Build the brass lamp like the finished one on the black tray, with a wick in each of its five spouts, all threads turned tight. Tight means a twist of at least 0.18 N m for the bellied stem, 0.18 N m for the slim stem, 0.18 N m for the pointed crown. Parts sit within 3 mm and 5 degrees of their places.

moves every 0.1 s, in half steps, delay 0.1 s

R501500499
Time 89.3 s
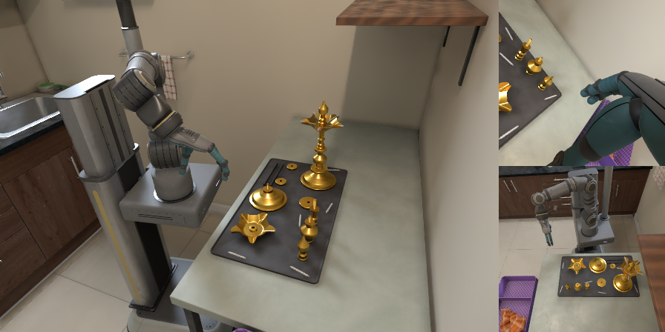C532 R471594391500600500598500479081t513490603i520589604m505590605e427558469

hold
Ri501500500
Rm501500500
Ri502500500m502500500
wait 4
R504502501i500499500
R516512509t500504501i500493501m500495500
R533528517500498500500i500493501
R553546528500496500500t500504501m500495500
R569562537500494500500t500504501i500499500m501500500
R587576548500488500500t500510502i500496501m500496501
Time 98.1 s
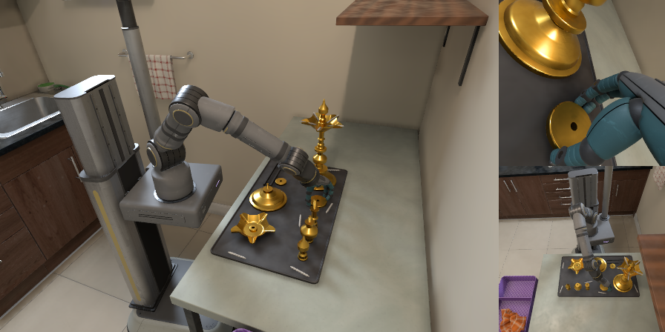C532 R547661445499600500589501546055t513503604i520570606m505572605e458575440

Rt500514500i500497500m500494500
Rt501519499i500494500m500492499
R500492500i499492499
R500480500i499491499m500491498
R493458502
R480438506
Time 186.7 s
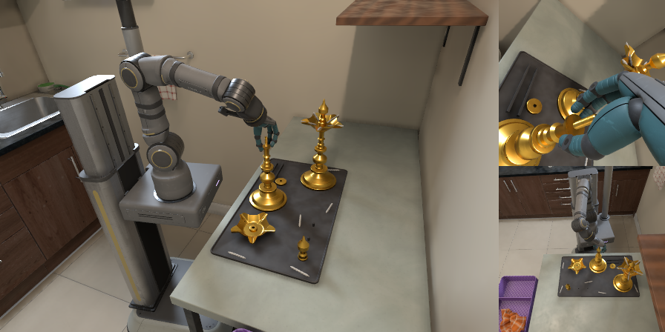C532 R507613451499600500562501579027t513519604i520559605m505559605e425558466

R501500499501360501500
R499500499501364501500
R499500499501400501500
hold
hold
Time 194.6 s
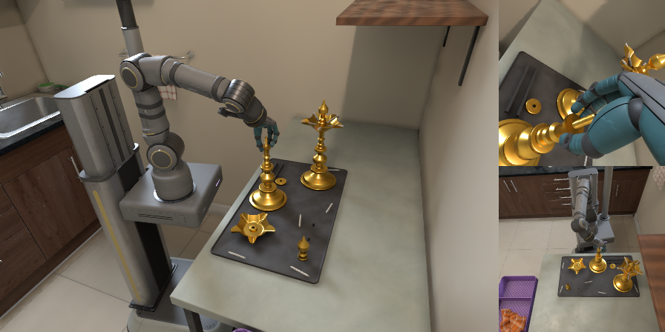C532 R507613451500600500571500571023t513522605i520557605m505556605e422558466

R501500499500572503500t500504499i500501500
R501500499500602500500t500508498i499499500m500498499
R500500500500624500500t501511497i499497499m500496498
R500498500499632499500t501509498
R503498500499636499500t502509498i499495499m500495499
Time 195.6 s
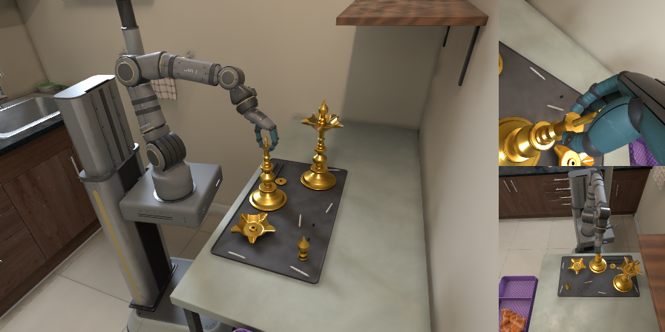C532 R507613451499600500570501428020t512524604i520557605m505556605e410562487

R503500497500636500500
R501500499500632500500e603484463
R501500499500614500500e590482430
R500498497499590499500e573490434
R500496497500572497500e559502481
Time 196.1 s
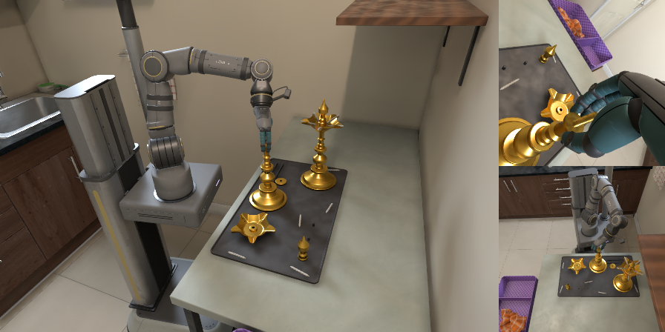C532 R507613451499600500479500402020t512524604i520556605m505555605e432559484

R500498497501564499500
R500500497501576499500t503511497
R500502497501598501500
R501502499501592501500
R503502497501562501500
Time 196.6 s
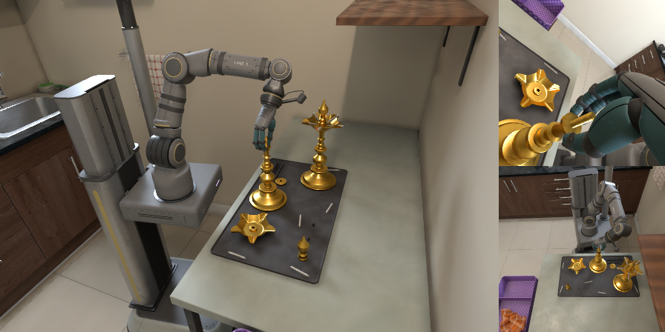C532 R507613451499600499428499431019t509523604i520555605m505554604e449566493

Rt507510497i500497499m500499499
hold
hold
Rt507511498
R501500496501498499500t505508499i500498500m500499500
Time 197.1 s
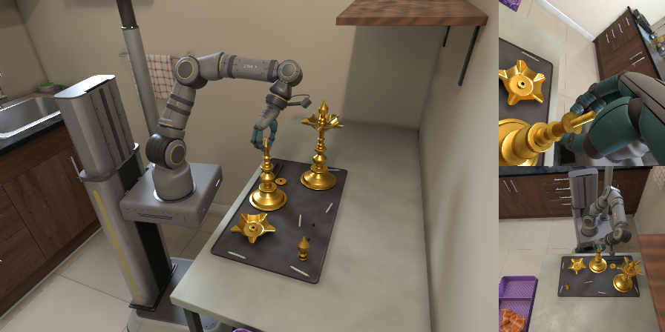C532 R507613451499600500420499440019t510523604i520556605m505554604e453568494

R503498494501490499500t501502500i500499500
R501498493501474499500t500499500i500501500m500501500
R503498494501440499500t500499500i500501500m500502500e440468477
R501496496501410499500t501499500i500503500
R501498499501400499500i500501500
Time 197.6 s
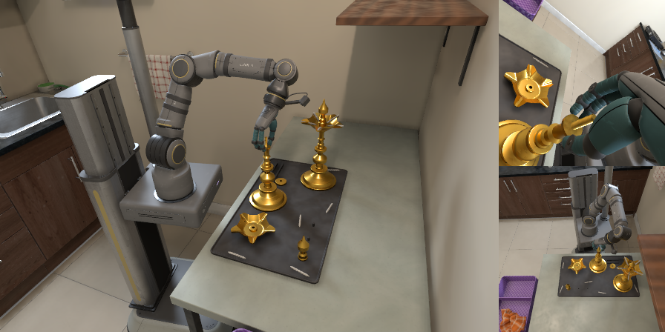C532 R507612451500600500439499420023t510520604i520557605m505556604e444564491

R501502499501406501500m500501500e409466451
R503506500501414501500t500500499e426488497
R503504500501406501500
R501500501500392500500t500501499
R500496500501380499500
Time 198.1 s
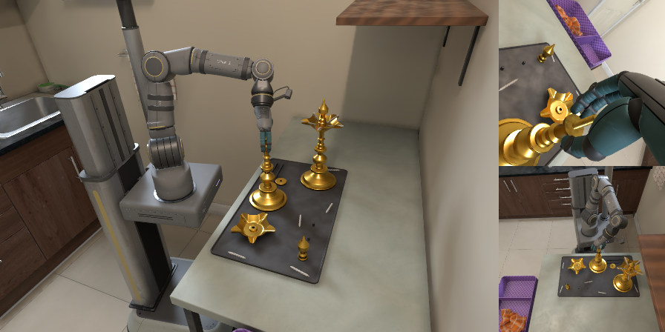C532 R507613451499600501506501400024t510520604i520557605m505557604e426561489

R500496500501376499500m500501500
R501496499501374499500
R501498499500378497500t500499501
R503498497499410499500
R501498496499450499500
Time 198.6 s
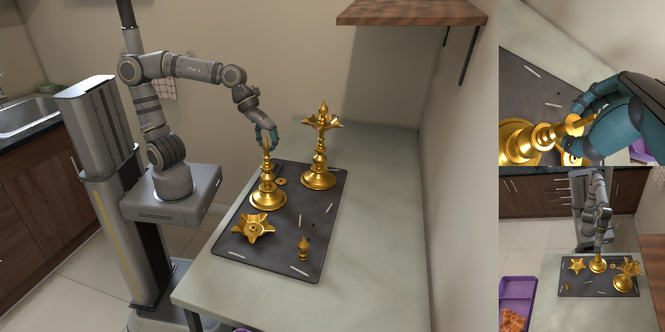C532 R507613451500600501580501440025t510520604i520557605m505558604e410562486

Rt501500500i500501500
R501500499t502500500m500501500
Rm500501501
Ri500501500
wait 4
R503500500t501505500i500496500m500495500
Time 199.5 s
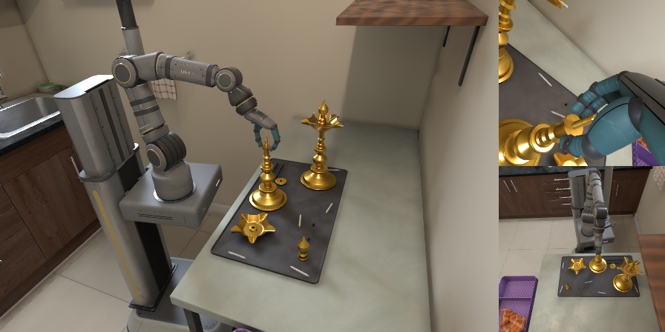C532 R507613451500600500584500446027t512520604i520559605m505559605e409562485

hold
Rm500495500
Rt500499500i500496500m500500499
hold
Ri500496500
Rt501506499i499500500m500497500
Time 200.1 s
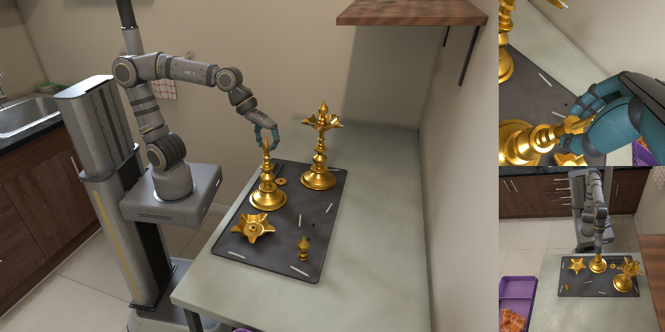C532 R508613451500600500584500446022t512520605i520553605m505556605e409562485

Rt502515496i499495498m500493498
Rt502520494i498493497m500491497
Rt502518495m500491497
R501500499500502500500i499492498
R501500499500508500500
R501500499500518500500
R503504497500530500500m499491496
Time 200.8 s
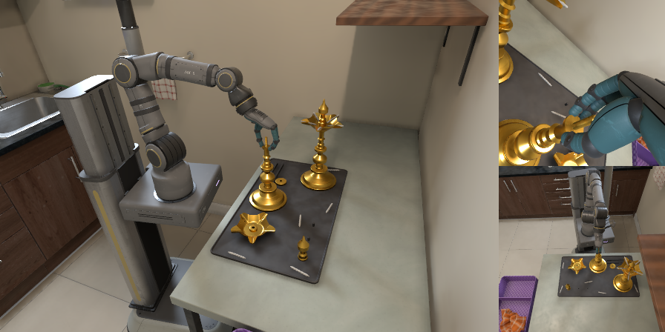C532 R507613451500600500583500444019t512523604i520553605m506555605e409562486

R503506497500540500500
R503508497500546500500
R501508499500550500500t503520494i498492497m500490496
R500508497500550500500t504522493i498491497m500489496e530502523
R500508497501550501500t505524491i498490496m500488495
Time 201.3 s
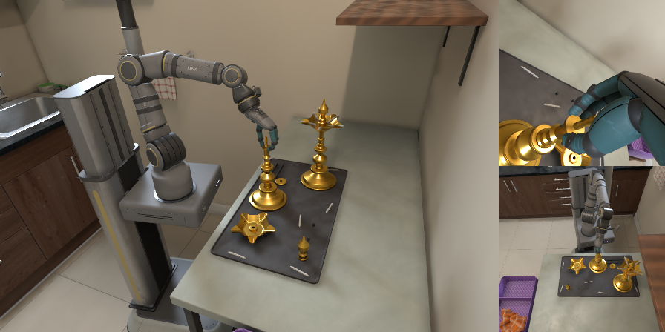C532 R508613451500600500563500422018t510523604i520552605m505555605e414562490

R500506497501550501500m499487495
R500506497501550501500i498491497
R498506496500550500500t507523491
R498506496499550501500
R498506496500550503500
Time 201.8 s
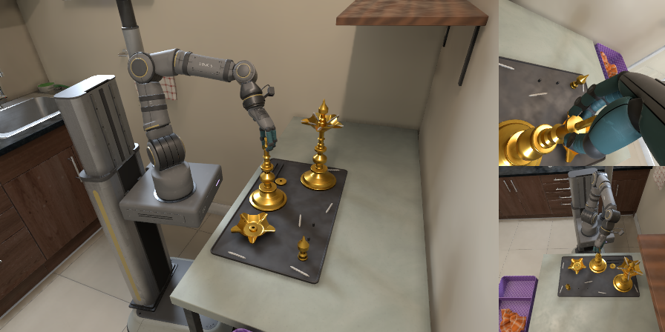C532 R508613451500600500535500406017t509524604i520552605m506556605e419562491

R498506496501546501500
R497506497501536501500
R497506497500526500500
R494506497501520501500t510523492m499485494
R494506497501518501500
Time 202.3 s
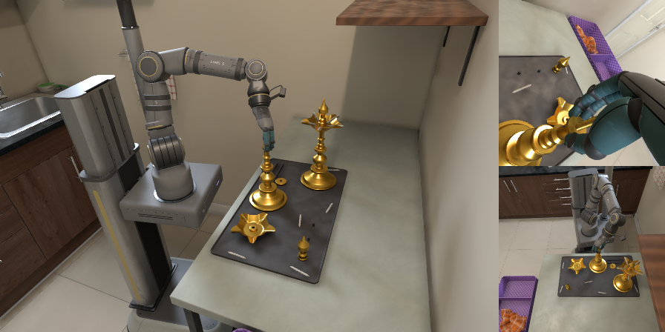C532 R508613451500600500507500400017t508524603i520551604m506556605e426560489

R494506497501518501500
R496506499501516501500
hold
hold
R499500499500500500500t511523491m498485493
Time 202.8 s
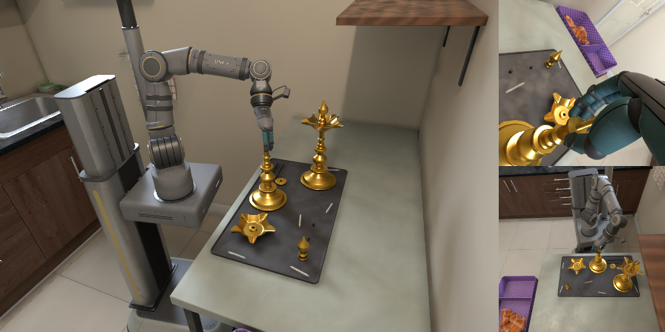C532 R508613451500600500497500400017t509524604i520550604m506556605e429560487

hold
R499500499
hold
Rt511523491
Rt511522493i499494498m499485494
Rt505511497i499497499m499493497
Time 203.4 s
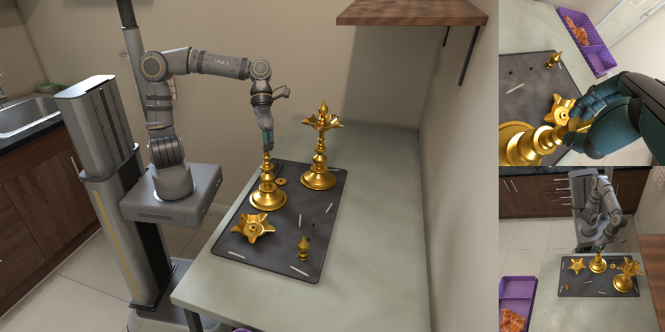C532 R508613451500600499498499400016t511524604i520550604m505556605e428560487

Rt495498500i500501500m500501500
R497500500t492492501i500503500
Rt492492501i501503501m501502501
Rt493495500i500503500m500502500
Rt496496500i500504500m500503500
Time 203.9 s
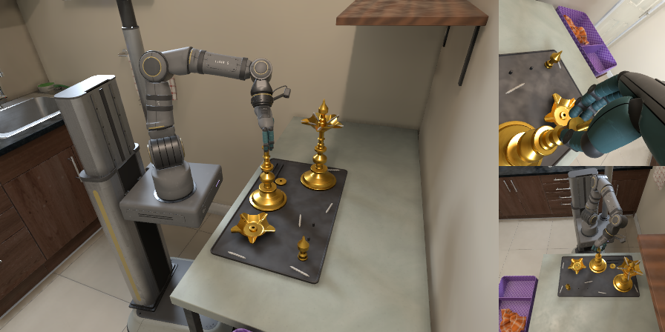C532 R509613451500600499497499400020t513522604i520552604m505558605e429560487

Rt499490500i500513500m500509499
Rt501486501i500520500m500514500
Rt502487500
Rt502492500i500509500m500506500
hold
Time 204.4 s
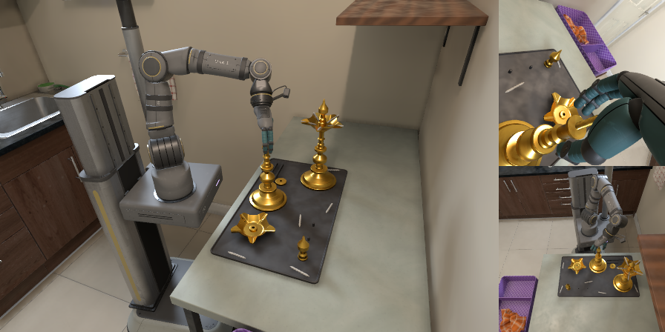C532 R508613451500600499497499400050t512509604i520572605m505572605e429560487

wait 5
R500498497
hold
R501488499
R503472500
R521472504500490500500
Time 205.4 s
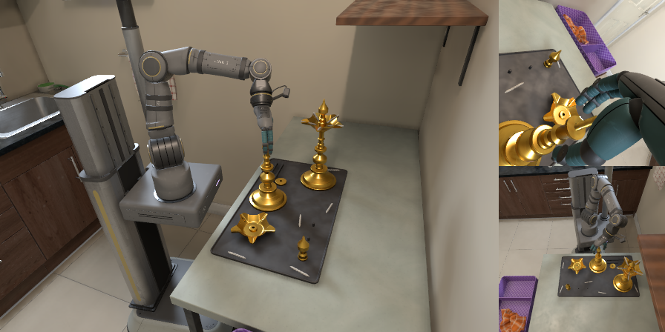C532 R508612451500600499497499400053t513507604i520572605m505572605e428560487

R549488513500476500500
R574522526500456500500
R586558540501438501500
R567582566503438500500e533496397
R529592592503454497500e527500424
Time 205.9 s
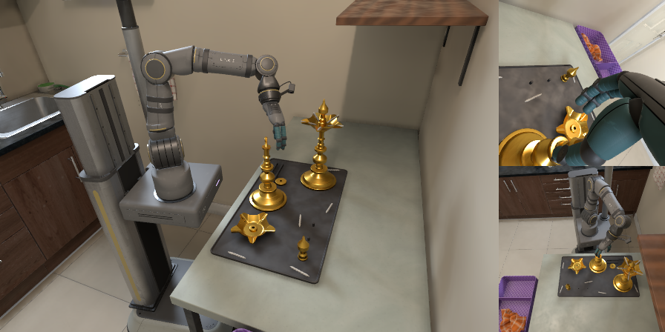C532 R518613455499600499517499401053t513507604i520572605m505572605e433558477

R499596598503486497500e546510433
R483598577501522499500e578524428
R483604550501546501500
R488610530501556501500
R495610520500556500500
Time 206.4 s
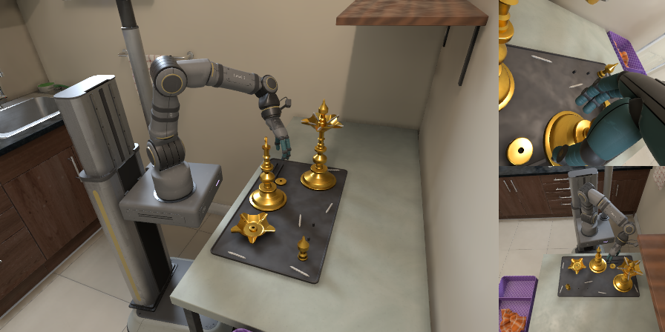C532 R519635472500600501520501402053t513507604i520572605m505572605e450563458

R499596510500542500500
R503578503500528500500
R503548500500514500500e538526492
R501524499
hold
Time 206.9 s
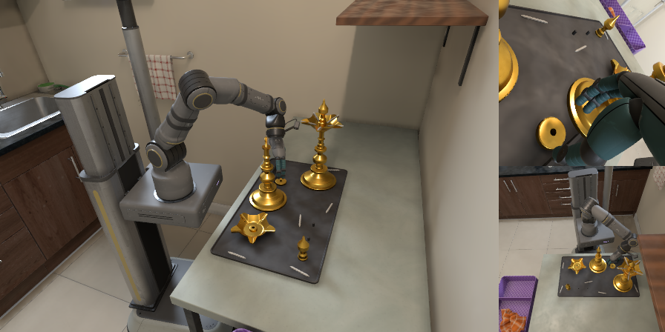C532 R519652474500600500495500400053t513507604i520572605m505572605e463571456

hold
hold
R501518499
R501536499500498500500
R503548497
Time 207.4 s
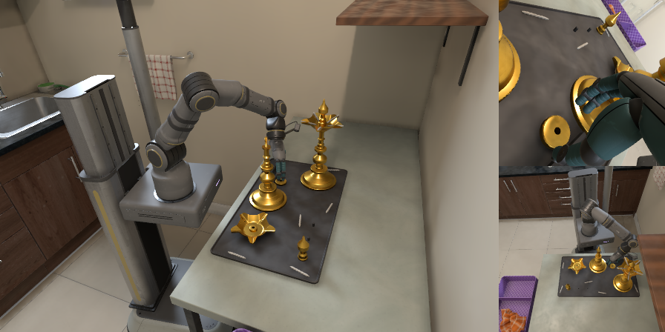C532 R519655474500600500495500400053t513507604i520572605m505572605e465572456

R503544497
R500530497
hold
R499504499
hold
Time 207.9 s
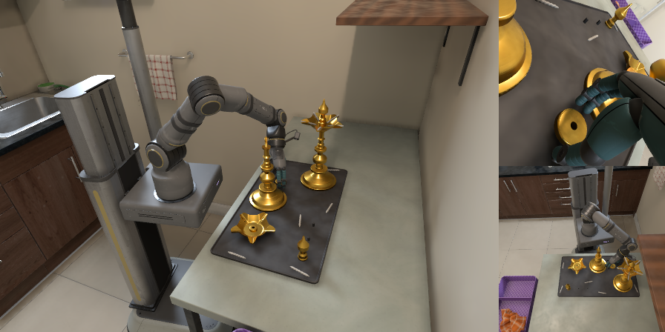C532 R520661473500600500496500400053t513507604i520572605m505572605e467574455

hold
Rt500507500i500494500m500495500
hold
Ri500494500
Rt500505500i500495500m500495500
Ri500496500m500495500
Rt500504500i500496500
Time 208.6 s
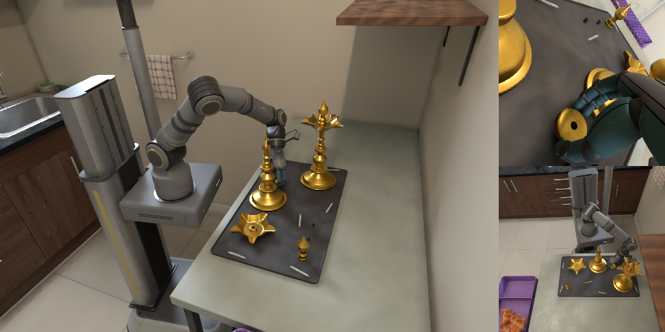C532 R520661473500600500496500400039t513514604i520565605m505566605e467574455

Rt500499500i500496500m500496500
Ri500501500m500495500
hold
Rt500504500i500499500m500500499
Rt501511499i499496500m500498499
Rt501516497i499493499m500496498
R501492499i499494499m500494498
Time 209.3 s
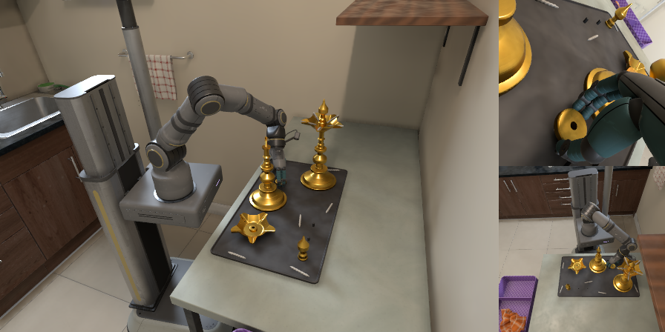C532 R520661473500600500496500400035t513514604i520563605m505562605e467574455

R501480499t501514498i500492499m500493499
R501460499e482486499
R499436499500498500500e470476500
R497410497m500493498e455468504
R494386495500496500500t501516496i499492498m500492497e441458510
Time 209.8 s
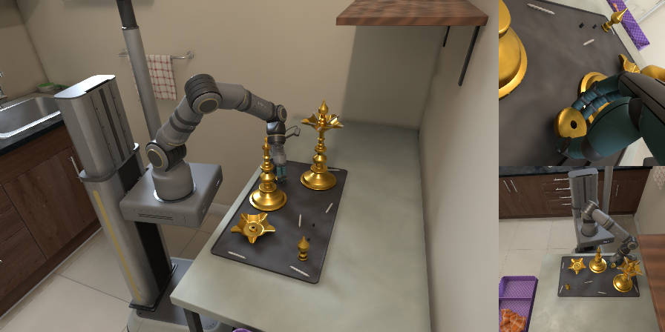C532 R520656473500600500496500400033t513516605i521562605m505561605e465572455

R493366490e428456518
R491352486500496500500e420454524
R489346479500496500500m499493498e418458532
R486344471500496500500e419464540
R482348458
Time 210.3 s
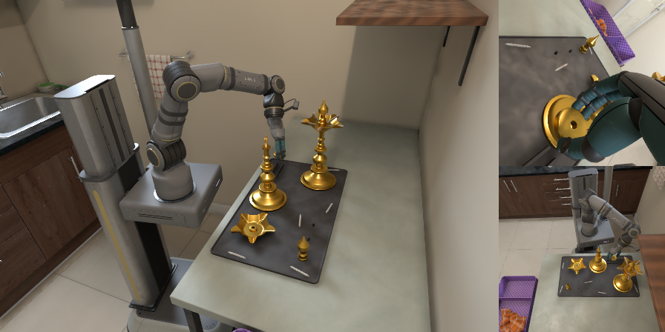C532 R518625471500600501499501400033t513516604i521562605m505561605e446561461

R477356443499500501500
R468380429499504501500
R460414419
R458454422499504501500
R461490433
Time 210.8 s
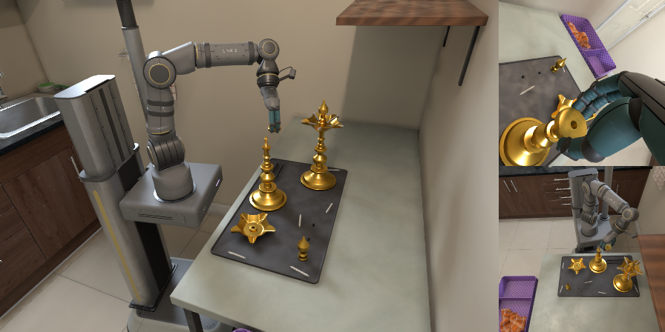C532 R512600458500600501498501400033t513516604i520562605m505561605e431558477

R470506453500502500500
R482510472
R494504489499502499500
hold
R501500499
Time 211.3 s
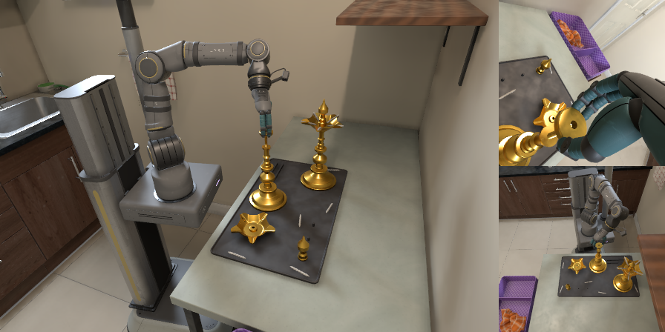C532 R507600451500600501497501400033t513516604i520562605m505561605e427559483

hold
hold
R499504499500500503500
R497508500
R497512500
R499514501
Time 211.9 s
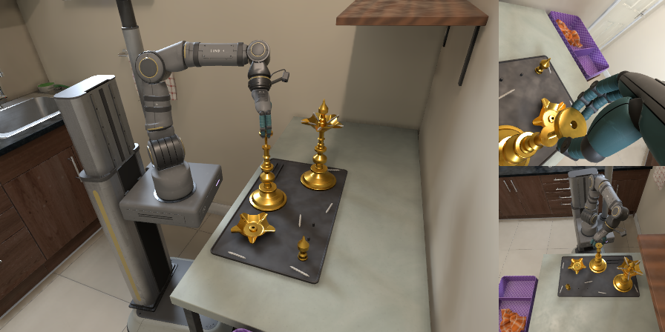C532 R507601451499600500496500400033t513516604i520562605m505561605e427559483

R500514500
R500514500
R501514499
R501514499
R500514497
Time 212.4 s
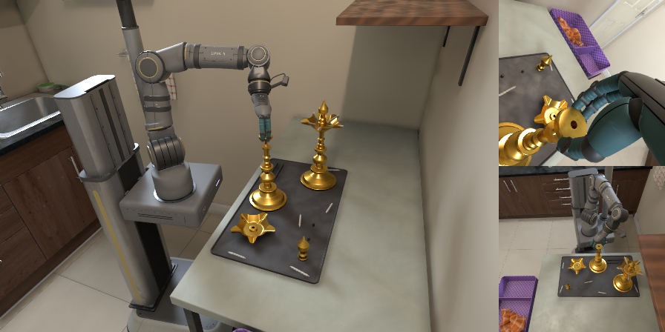C532 R507604451499600500496500400033t513516604i520562605m505561605e427559484

R500514497
R500514497
R501514499
R501514499
R501514499
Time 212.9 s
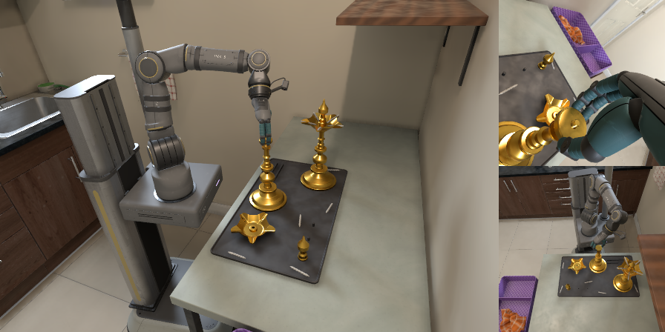C532 R507607451499600500496500400033t513516604i520562605m505561605e427559484

R500514497
R500514497
R499512499
R500510500
hold
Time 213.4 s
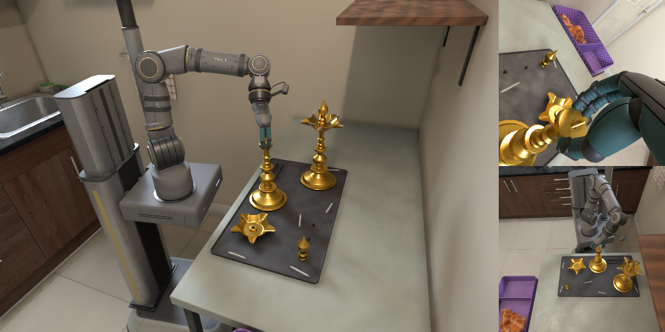C532 R507610451499600500496500400033t513516604i521562605m505561605e427559484

hold
R500500497
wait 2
Rt500510498i499494499m500496499
Rt500502500i500499500m500499500
Rt500499500i500501500m500501500
Rt500499500i500502500m500502500
Rt500499500i500502500m500502500
R501500499t500498500i500503500m500503500
Rt500493500i500507500m500507500
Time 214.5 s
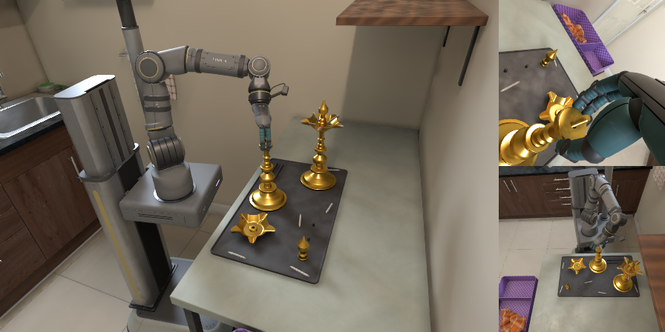C532 R507611451499600500496500400037t513514604i521564605m505563605e427559484

Rt500488500i500512500m500512500
Rt500485500i499515500m500516500
Rt500483499i499515500m500518500
Rt500486499i499511500m500515500
hold
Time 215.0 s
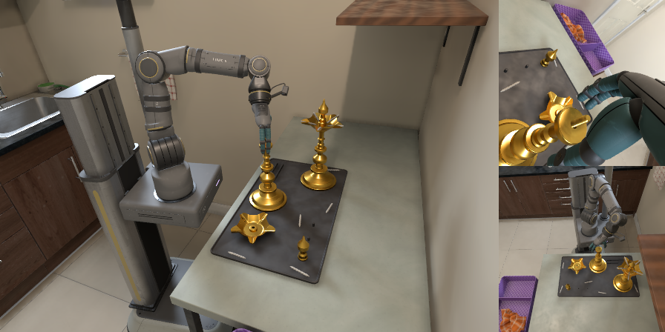C532 R507611451499600500496500400079t513494604i520584605m505585606e427559483

Ri500505499
Rm500502500
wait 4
R501494499
R501476496499496501500
R504458487501488501500
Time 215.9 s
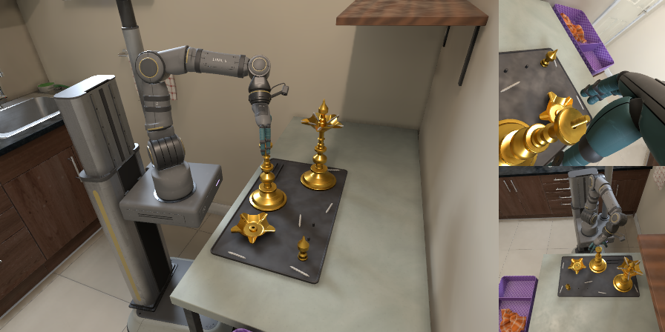C532 R507610451499600500496500400081t513490603i520589604m505590606e427559484

R509442464501472501500
R515436434500454500500
R522446397500432500500
R527464372500418500500
R527492363500408500500
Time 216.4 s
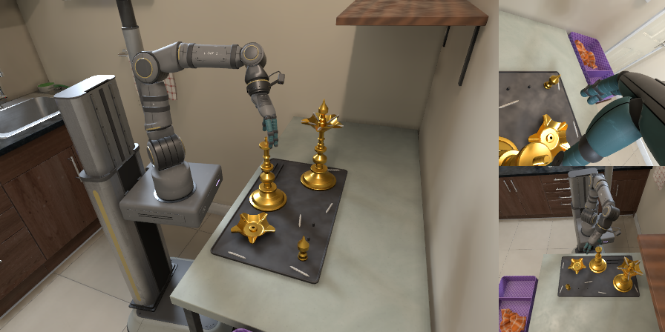C532 R510599437498600501531501405081t513490603i520589604m505590606e425559482

R524520369499404499500
R516550389499402499500
R507574411499400499500
R495594435499400499500
R484608455499400499500
